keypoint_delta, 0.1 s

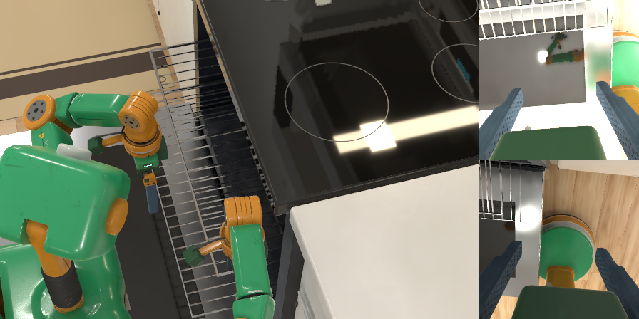R 26 1236 639, 0 100 0, 28 0 -96, 80. L -148 1263 858, 0 100 0, 28 0 -96, 80. Camera 2036, 2 81 59, 100 -2 0

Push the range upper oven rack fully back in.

R500526501500500499500500499 L500526500500501499500501499
